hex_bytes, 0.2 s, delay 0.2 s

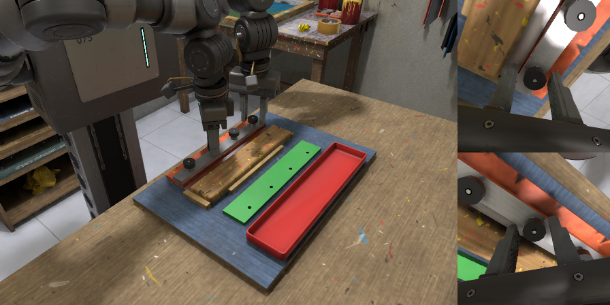R -42 446 638, 0 100 0, -16 0 99, 36. L 53 446 754, 0 100 0, -93 0 36, 36. Camera 507, -1 59 81, 100 2 0

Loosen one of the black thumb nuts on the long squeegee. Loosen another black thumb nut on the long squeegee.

800800800800800800FFF800800800800800800FB1
